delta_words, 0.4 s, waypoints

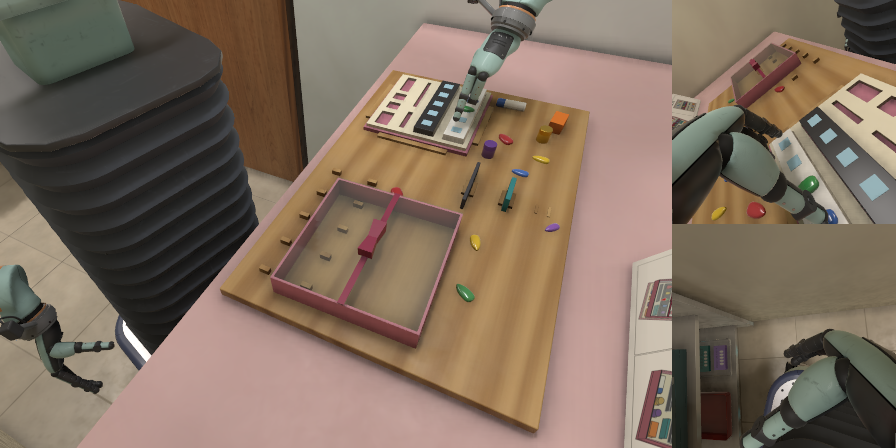R -427 704 312, 88 47 -3, -44 80 -41, 81, tips 13 -10 103, 18 89 104, 3 90 105. L 207 390 627, -19 98 7, 44 2 90, 59, tips 13 9 104, 13 -87 105, 6 -37 63. Base. Camera 1255, -2 74 67, 100 2 0

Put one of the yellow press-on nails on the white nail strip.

R right 0 tipaway 0t500500500i500500500m500500500 L right 5 up 4 near 3 ccw 7 close 8t500495501i500505501m500500500 B500500500
